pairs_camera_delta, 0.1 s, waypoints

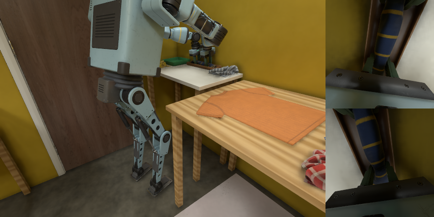R 355 -337 1313, 20 83 52, 82 -43 38, 32. L 288 -378 1408, 20 83 51, -82 43 -38, 30. Base. Camera 1127, -6 -89 -44

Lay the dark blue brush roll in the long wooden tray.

R: position x=+2 y=-1 z=+2 rotation rx=-0.4 ry=-0.2 rz=+0.5 grip=+3 | L: position x=+2 y=-2 z=-1 rotation rx=-0.3 ry=+0.3 rz=+0.8 grip=-5 | base forward=+0 left=+0 turn_left=+0.0
